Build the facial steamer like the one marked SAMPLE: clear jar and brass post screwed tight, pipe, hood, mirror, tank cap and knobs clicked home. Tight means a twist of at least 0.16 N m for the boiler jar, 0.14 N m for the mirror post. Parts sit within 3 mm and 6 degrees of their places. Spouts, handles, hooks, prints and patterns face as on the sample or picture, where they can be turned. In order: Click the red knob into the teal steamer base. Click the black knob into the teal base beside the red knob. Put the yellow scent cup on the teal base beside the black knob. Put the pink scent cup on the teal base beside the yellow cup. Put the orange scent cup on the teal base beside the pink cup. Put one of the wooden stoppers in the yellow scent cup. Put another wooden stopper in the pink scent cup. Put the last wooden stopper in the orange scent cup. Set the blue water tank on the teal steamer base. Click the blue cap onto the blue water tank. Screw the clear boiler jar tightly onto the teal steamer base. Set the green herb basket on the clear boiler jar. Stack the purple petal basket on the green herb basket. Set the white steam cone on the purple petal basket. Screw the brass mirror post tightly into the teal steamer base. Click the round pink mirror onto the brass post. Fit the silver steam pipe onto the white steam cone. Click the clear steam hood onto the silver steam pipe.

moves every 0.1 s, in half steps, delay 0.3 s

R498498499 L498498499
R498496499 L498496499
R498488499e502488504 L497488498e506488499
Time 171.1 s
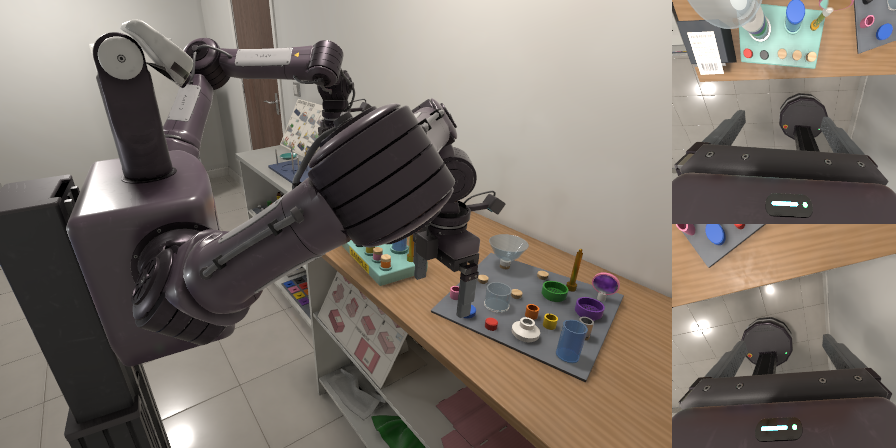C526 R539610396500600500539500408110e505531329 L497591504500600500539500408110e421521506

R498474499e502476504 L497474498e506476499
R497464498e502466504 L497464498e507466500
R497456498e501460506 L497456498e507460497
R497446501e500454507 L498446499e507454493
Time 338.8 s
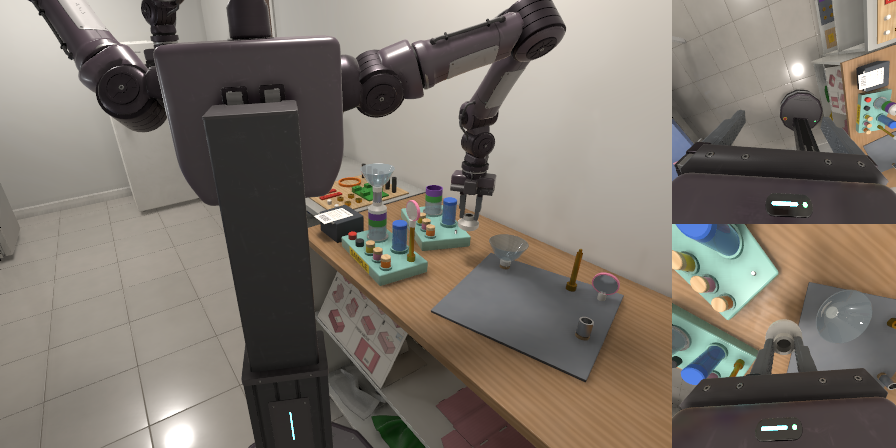C526 R588630519499600500589500454028e590512462 L386545546500600500599500512110e362476474

R487482593
R488488577
R488494565e479566557
R488496561e475538567
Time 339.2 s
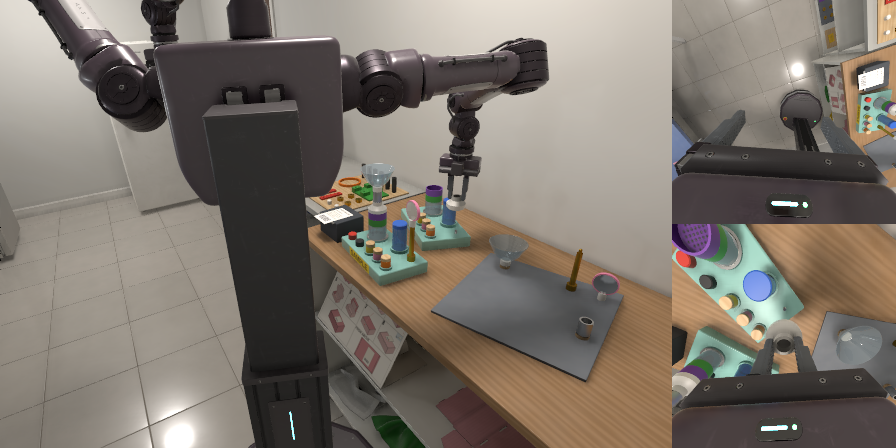C526 R585625542499600500589501454028e590533472 L386545546500600500599500512110e362476474

R487494563e473518570
R488494561e472502568
R490494565e466500573
R490494581e451502587
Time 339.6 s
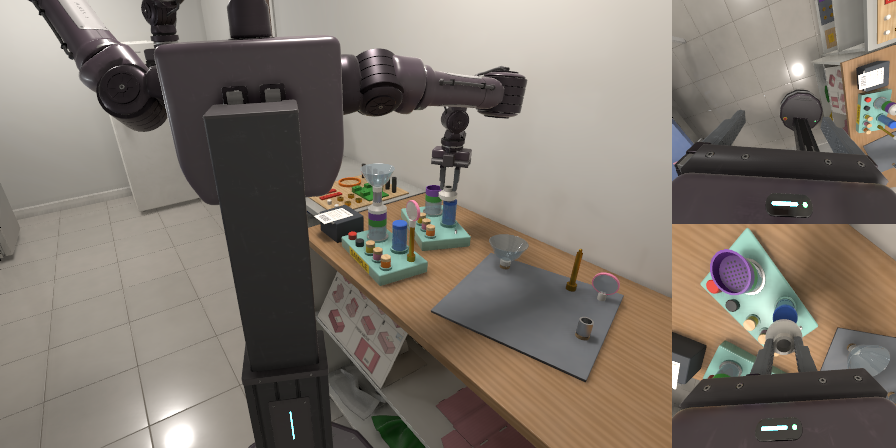C526 R582625556499600500589501454028e586542485 L386545546500600500599500512110e362476474

R487496589e435502601
R489494575e436498585
R490496550
R493496526
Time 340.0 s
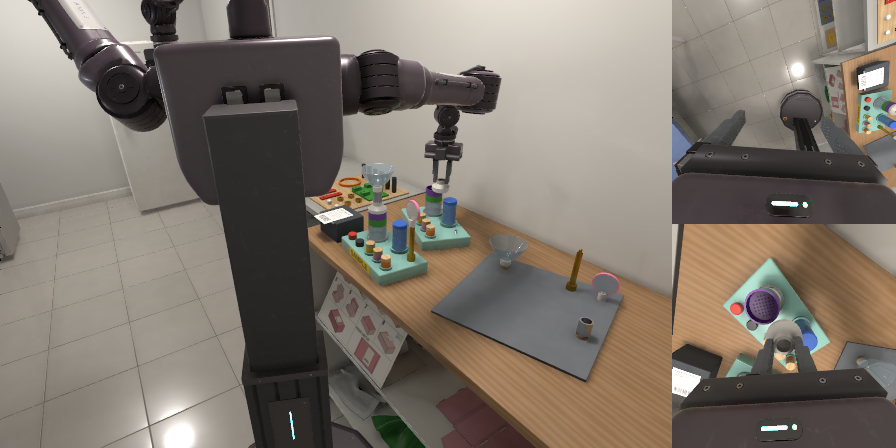C526 R580624574499600499589501454028e576542502 L386545546500600500599500512110e362476474

R496496510501500498500
hold
R498498496
hold
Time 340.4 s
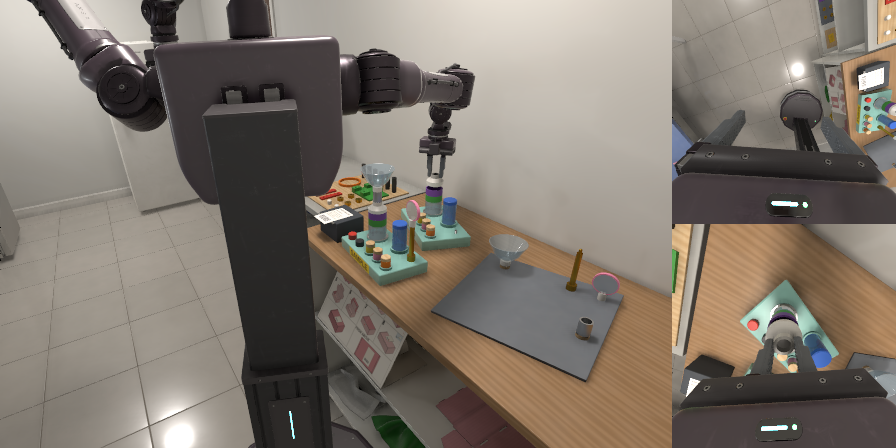C526 R579624582500600500589500454028e568541511 L386545546500600500599500512110e362475473

hold
hold
hold
hold
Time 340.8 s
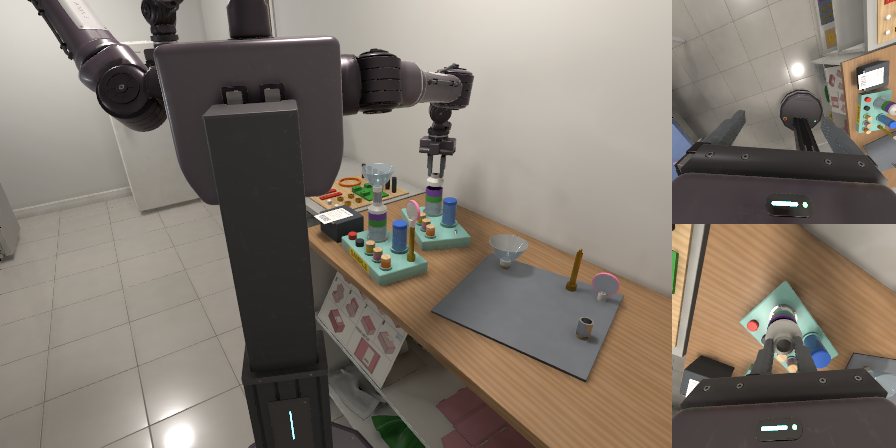C526 R579624582500600500589500454028e568541511 L386545546500600500599500512110e362475474

R497494493
hold
hold
hold
